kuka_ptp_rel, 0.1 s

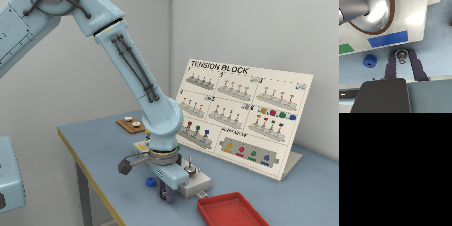R joints 38 45 2 105 -12 35 -43, 467 -304 13, -1 1 -100, 0 -100 -1, 26. Torso joints 518. Camera 161 -805 427, 51 79 -34, 84 -54 0

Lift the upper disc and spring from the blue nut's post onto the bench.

GRIP(34.2)
